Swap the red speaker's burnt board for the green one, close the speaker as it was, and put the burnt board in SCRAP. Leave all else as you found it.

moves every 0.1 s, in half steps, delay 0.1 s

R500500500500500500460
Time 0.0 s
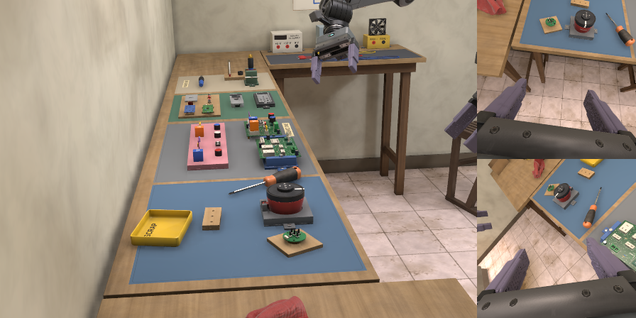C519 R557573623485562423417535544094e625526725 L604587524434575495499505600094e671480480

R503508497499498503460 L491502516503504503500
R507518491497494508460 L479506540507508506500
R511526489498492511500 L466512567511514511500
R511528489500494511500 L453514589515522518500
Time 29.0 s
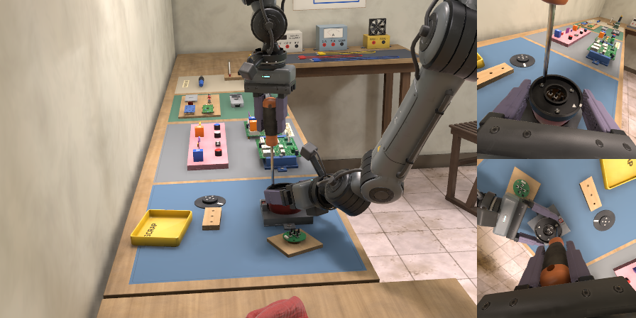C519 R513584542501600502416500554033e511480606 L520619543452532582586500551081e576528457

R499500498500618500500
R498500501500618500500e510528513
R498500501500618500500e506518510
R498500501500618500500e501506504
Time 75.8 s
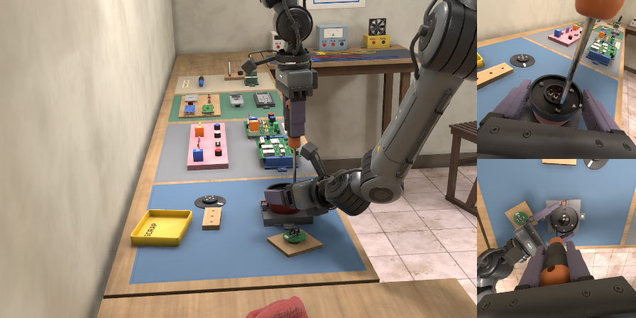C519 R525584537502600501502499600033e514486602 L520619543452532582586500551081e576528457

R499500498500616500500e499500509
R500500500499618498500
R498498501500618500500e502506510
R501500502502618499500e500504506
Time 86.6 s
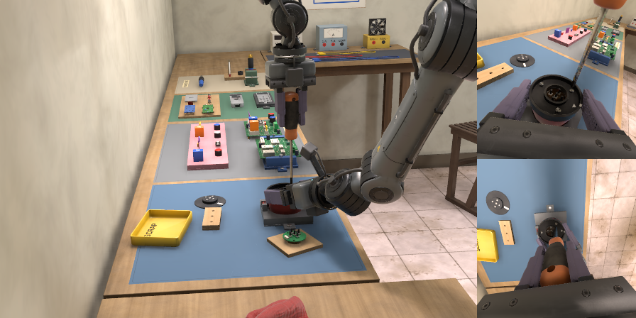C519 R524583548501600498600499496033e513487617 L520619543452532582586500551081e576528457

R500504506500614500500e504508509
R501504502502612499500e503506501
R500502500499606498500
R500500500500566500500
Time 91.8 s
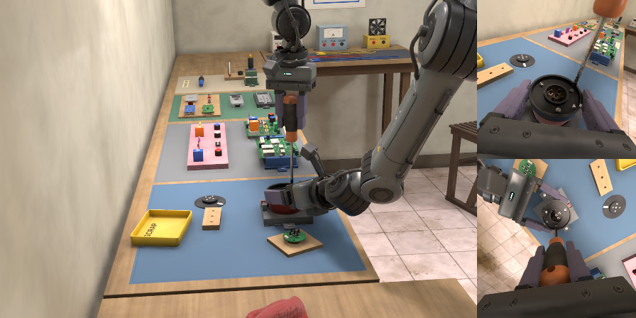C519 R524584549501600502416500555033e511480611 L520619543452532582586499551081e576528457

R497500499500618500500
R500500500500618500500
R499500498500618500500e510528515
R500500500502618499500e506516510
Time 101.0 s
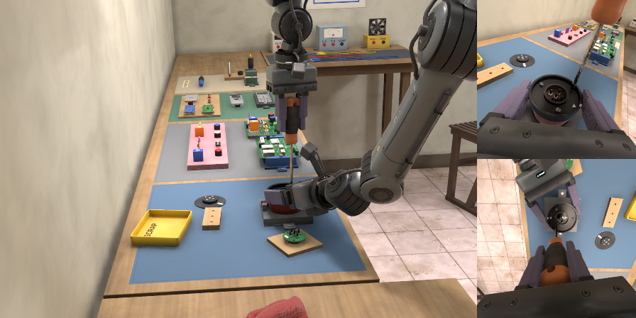C519 R524586549499600501411499453033e509466600 L520619543452532582586499551081e576528457

R501498502500430500500e499504509
R503490501500482500500e499514520
R502490499500544500500e500526528
R500494500500594500500e503536529
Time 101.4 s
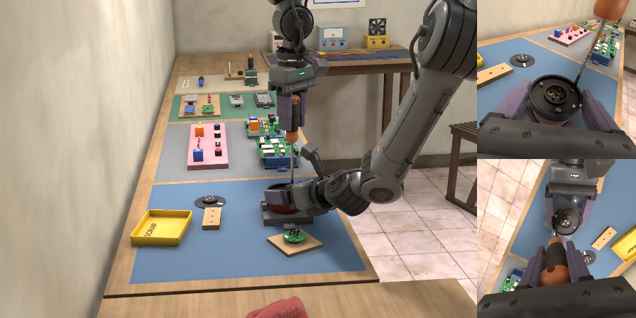C519 R524584549498600501420499440033e509469604 L520619543452532582586499551081e576528457

R500498500500614500500
R499500498500618500500
R500500500500618500500
R500500500502618499500
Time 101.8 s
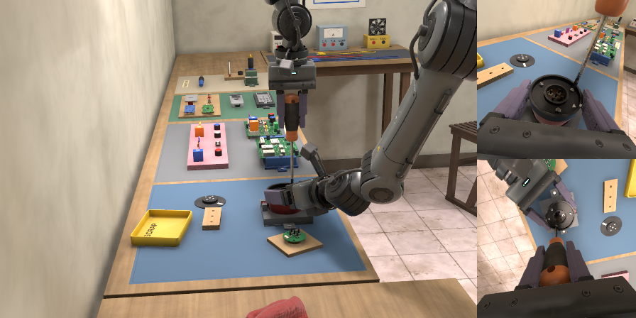C519 R524584549500600502403499524033e510477609 L520619543452532582586499551081e576528457

R500500500502618499500e507524512
R499500498500618500500
R497500499501618502500
R500502500500618500500
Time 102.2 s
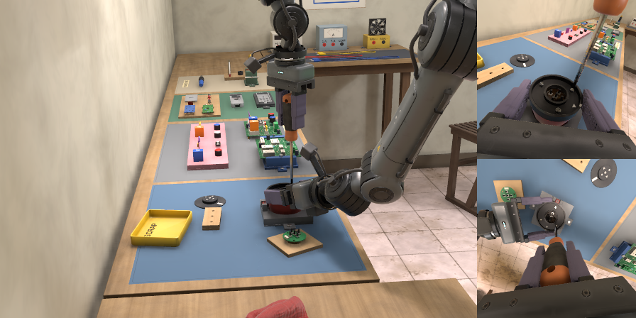C519 R524584549502600502458499591033e512484613 L520619543452532582586499551081e576528457

R500500500500616500500e508520514
R500500500500618500500e501504508
R500500500500618500500
R500500500502618499500e503506507
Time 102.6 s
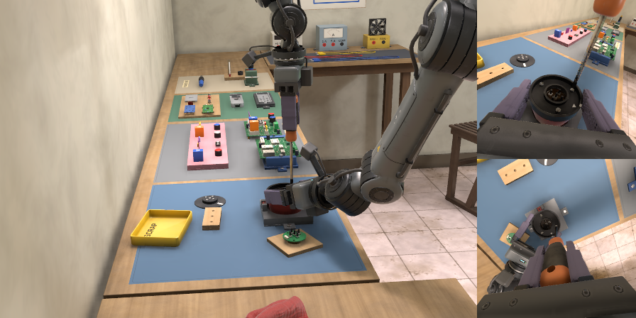C519 R524584549502600499554499584033e513488616 L520619543452532582586499551081e576528457

R500500500502618499500e501502508
R497498499500618500500e499498509
R501500502500618500500
R499500503500618500500e503508507
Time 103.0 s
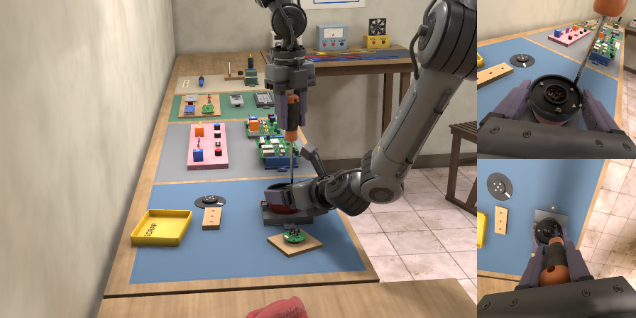C519 R524584549501600498598499522033e514489618 L520619543452532582586499551081e576528457

R500500500500618500500e501504504
R500498500500618500500e503506503
R502500499500618500500e503504501
R503502501500610500500
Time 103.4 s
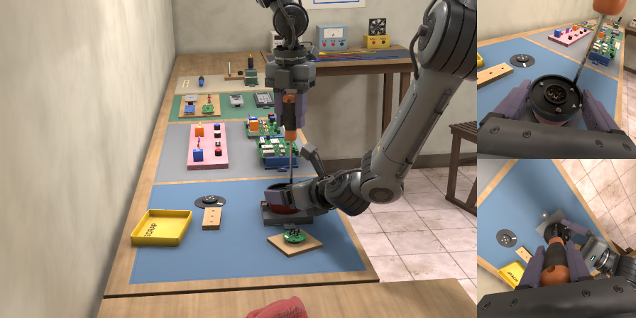C519 R524584549499600498578499437033e514490618 L520619543452532582586499551081e576528457

R500510500500568500500
R500516500500516500500
R499512498500456500500e493488494
R500506500500406500500e486472492
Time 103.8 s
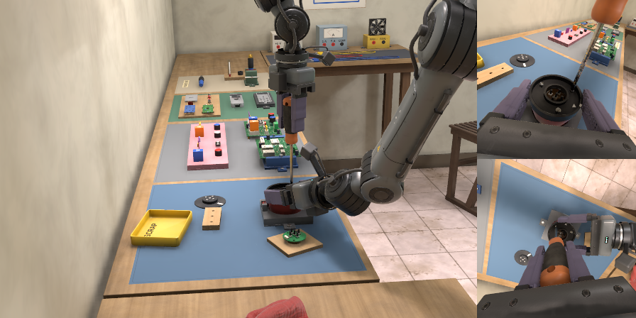C519 R524586549499600498567499426033e515491618 L520619543452532582586499551081e576528457

R500506500500384500500
R500506500500380500500e485468484
R500506500500380500500
R503506501498380501500
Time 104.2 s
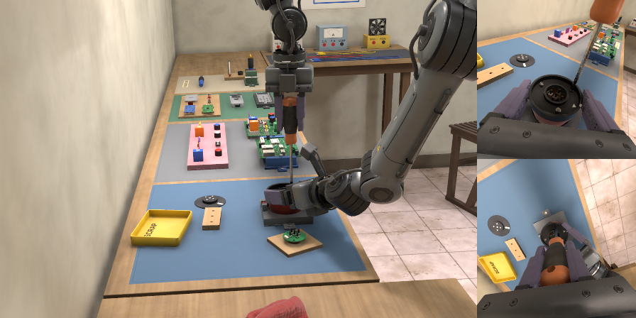C519 R524586548502600498600498504033e512484615 L520619543452532582586499551081e576528457

R503506501498380501500
R503506501500380500500
R502506499500380500500
R503506501500378500500
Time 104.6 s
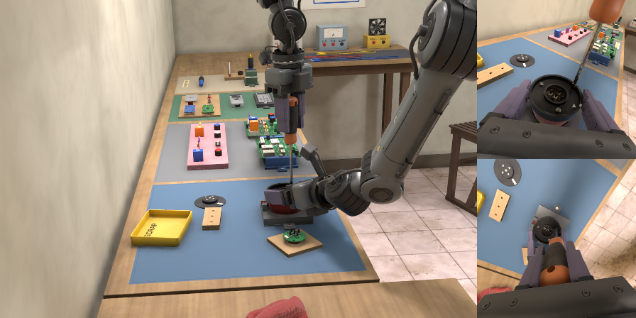C519 R524586548503600500550499587033e510477610 L520619543452532582586499551081e576528457

R503506501498380501500e493462466
R503506501498380501500
R503506501500378500500e498482479
R503506501500378500500e501500491
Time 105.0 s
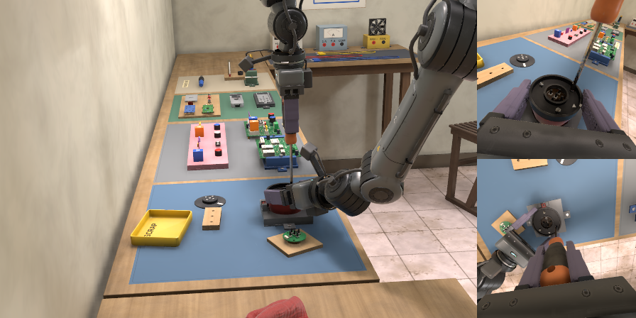C519 R524586548502600501474499597033e509470604 L520619543452532582586499551081e576528457

R503506503500380500500e501500491
R501506504500380500500e500500496
R501506502500380500500e500498496
R501506502500380500500e501494491
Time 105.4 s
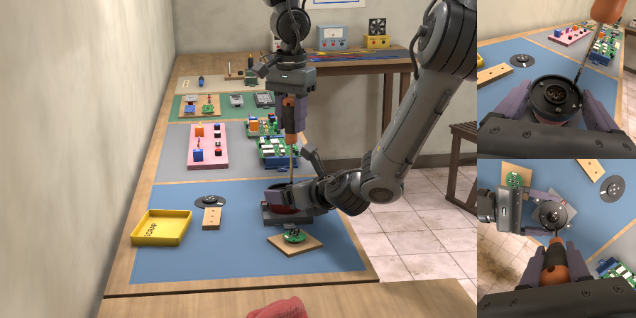C519 R524586548500600502409500541033e509470603 L520619543452532582586499551081e576528457

R501506502500380500500
R501506502500380500500e500490489
R501506502500378500500
R501506504500386500500e500486485
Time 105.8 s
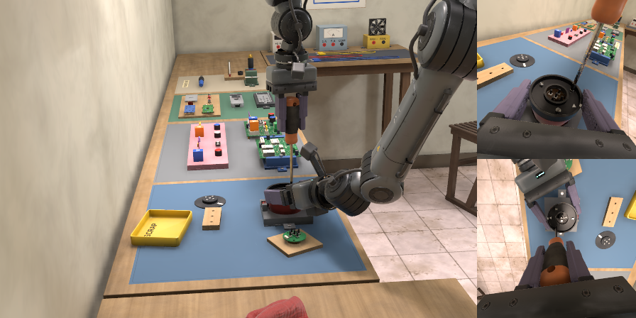C519 R524586549499600501411499454033e509466600 L520619543452532582586499551081e576528457

R501506502500430500500
R501506502500474500500
hold
hold
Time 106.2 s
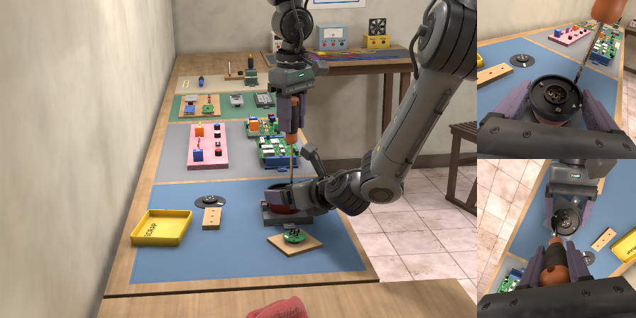C519 R524586549498600501430499429033e509464599 L520619543452532582586499551081e576528457

R501498502e499506509
R501490502500508500500e499516520
R501490502500548500500e499526530
R500494500500592500500e503538529
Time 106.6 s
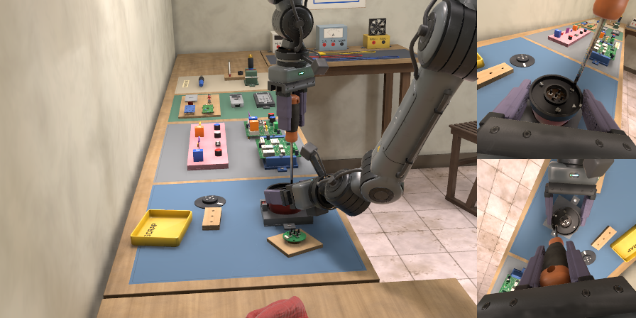C519 R524584549499600501414499449033e508467603 L520619543452532582586499551081e576528457

R499498498500614500500
R499500498500618500500
R500500500500618500500
R500500500500618500500
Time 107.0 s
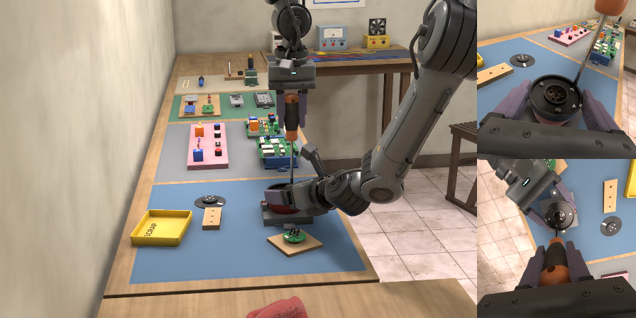C519 R524584549500600501406500535033e510476609 L520619543452532582586499551081e576528457

R500500500502618499500e505522513
R499500498502618499500
R499500498501618502500
R500500500500618500500
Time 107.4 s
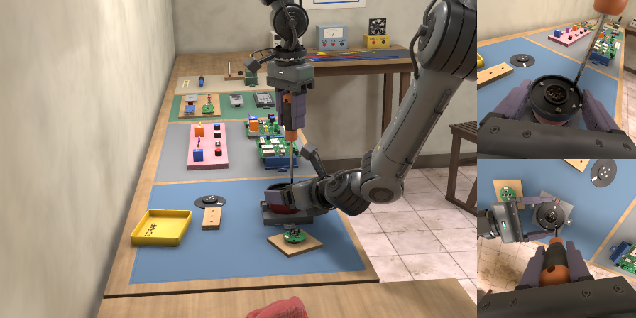C519 R524584549502600502458499591033e511483612 L520619543452532582586499551081e576528457

R500500500500618500500
R498500501500618500500e507518512
R500500500500618500500e500498504
R499500498500618500500e500500506
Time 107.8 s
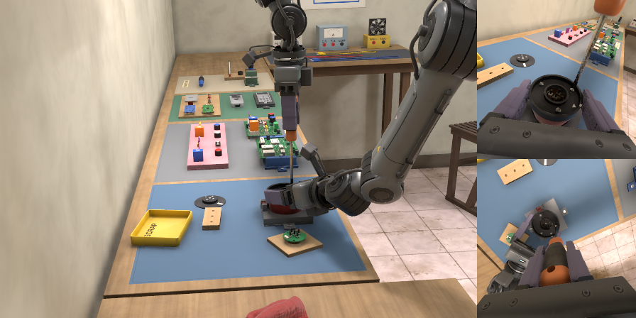C519 R524584549502600499545500590033e513487616 L520619543452532582586499551081e576528457

R498500501502618499500e503508507
R501500502502618499500e503506507
R500500500500618500500e506512510
R500500500500618500500e503504507
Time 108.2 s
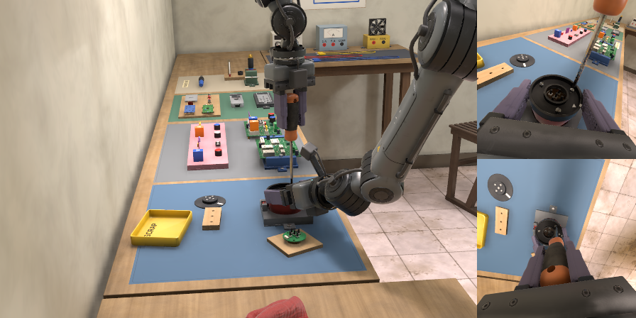C519 R524584549501600498598499521033e514489617 L520619543452532582586499551081e576528457

R500500500500618500500
R500498500500618500500e504508505
R503500501500618500500e501504502
R498500501500610500500
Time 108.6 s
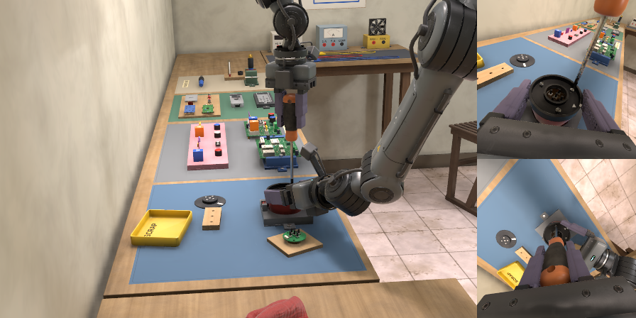C519 R524584549499600498578499437033e515490618 L520619543452532582586499551081e576528457

R500510500500568500500
R500516500500516500500
R500512500500454500500e494488496
R500508500500406500500e486472492
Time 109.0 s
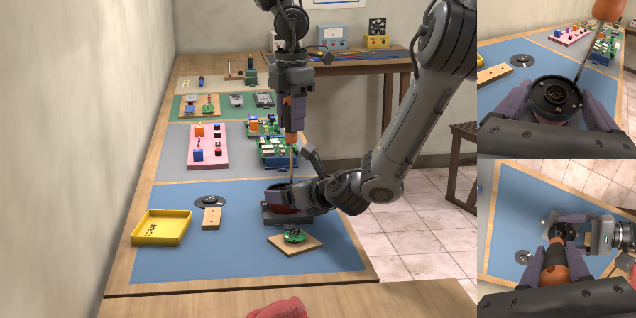C519 R524586549500600498567499426033e515492618 L520619543452532582586499551081e576528457

R500506500500384500500e485468489
R502506499500380500500
R502506499498380501500
R503506501498380501500
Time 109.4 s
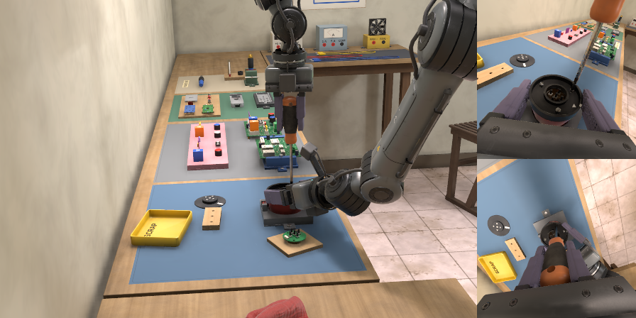C519 R524586549502600498600499504033e512485615 L520619543452532582586499551081e576528457

R502506499498380501500
R502506499500380500500
R502506499500380500500
R503506501498380501500
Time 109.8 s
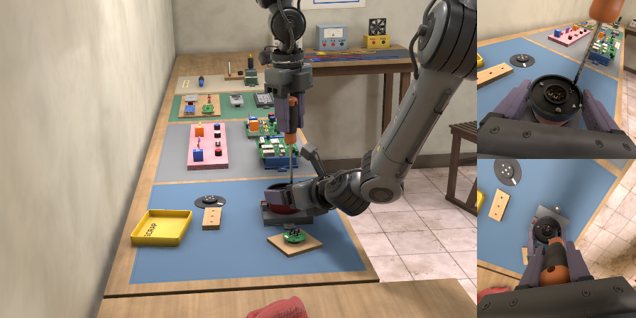C519 R524586548503600500550499587033e510478610 L520619543452532582586499551081e576528457

R503506501498380501500e492462469
R503506501500380500500
R503506501500380500500e497474471
R503506501498380501500e500488483
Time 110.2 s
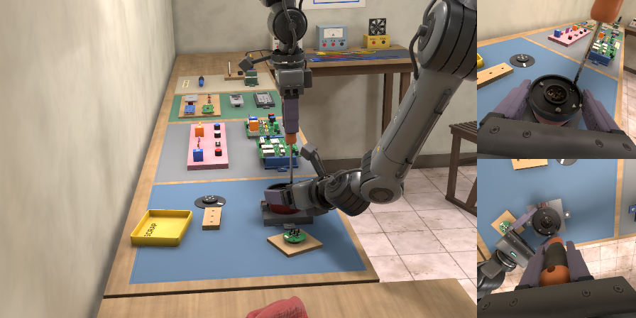C519 R524585548502600501464499593033e509470604 L520619543452532582586499551081e576528457

R503506501498378501500e501498491
R503506501500378500500e502510499
R503506501500380500500
R501506504500380500500e500484483
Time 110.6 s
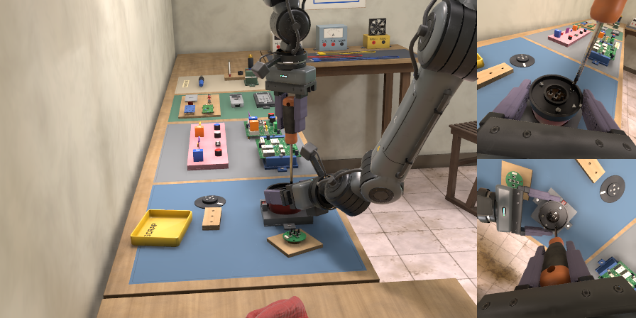C519 R524585548500600502405499530033e509469602 L520619543452532582586499551081e576528457

R501506502500380500500e500492494
R501506502500380500500
R501506502500380500500e500488489
R501504502500388500500e499494498
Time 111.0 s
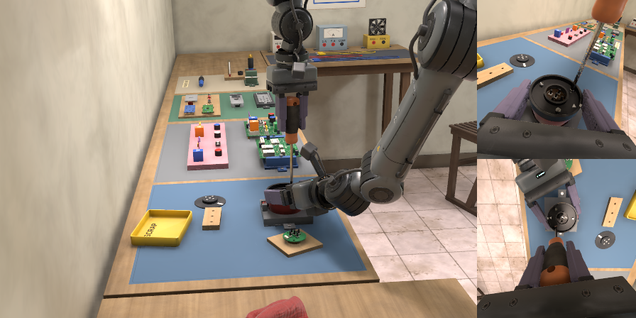C519 R524585548499600501411499454033e509466600 L520619543452532582586499551081e576528457

R501498502500430500500
R501490502500482500500e498508518
R500488500500544500500e500530532
R500494500500592500500
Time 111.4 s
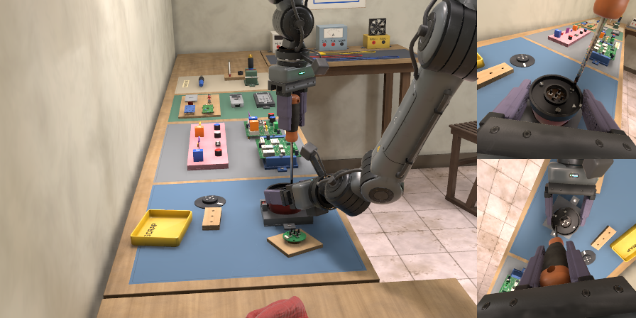C519 R524584549498600501419499441033e508468603 L520619543452532582586499551081e576528457

R500500500500612500500
R500500500500618500500
R500500500500618500500
R499500498500618500500
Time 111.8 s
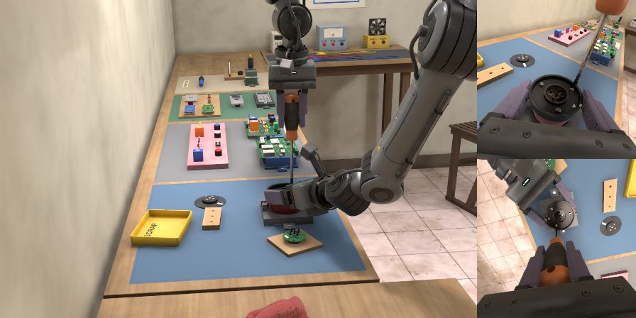C519 R524584549500600502403499524033e510477609 L520619543452532582586499551081e576528457

R499500498500618500500e507524512
R500500500500618500500
R500500500500618500500
R500500500502618499500
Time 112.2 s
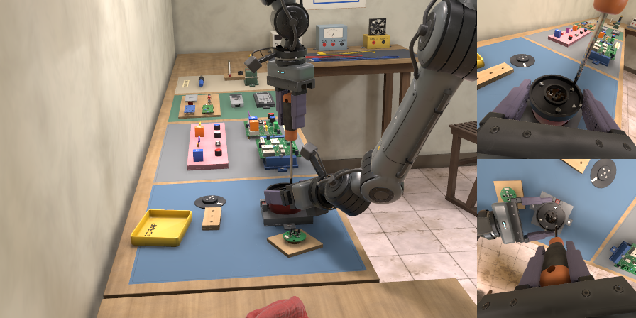C519 R524584549502600501458500591033e512484613 L520619543452532582586499551081e576528457

R499500498500618500500e510524513
R498500501500618500500e502506510
R498500501500618500500
R500500500500618500500e501504508
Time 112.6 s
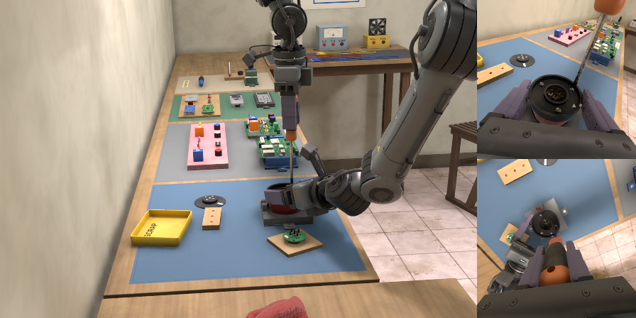C519 R524584549502600500544499590033e513488616 L520619543452532582586499551081e576528457

R503500501500618500500
R498498501500618500500e504508509
R500500500499618498500e500498504
R499500498500618500500e501500502
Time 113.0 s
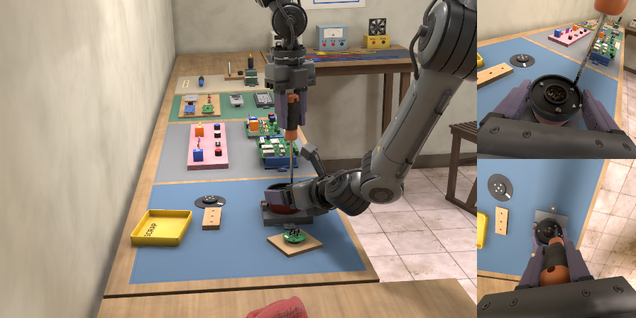C519 R524584549501600498599499511033e513488618 L520619543452532582586499551081e576528457

R500500500502618499500e507514506
R501500502499618498500e504506505
R500500500500618500500
R500500500500610500500e510520505
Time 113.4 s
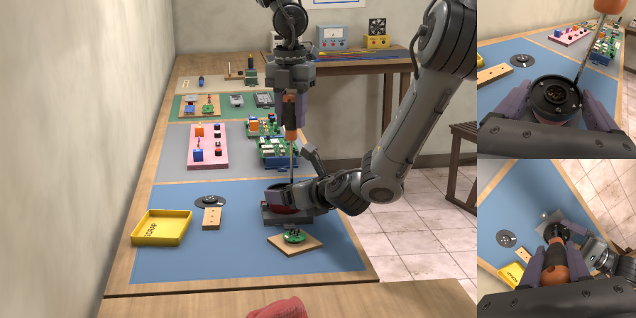C519 R524584549500600498571499430033e515491619 L520619543452532582586499551081e576528457

R503500501500568500500
R501498502500524500500
R500500500
hold
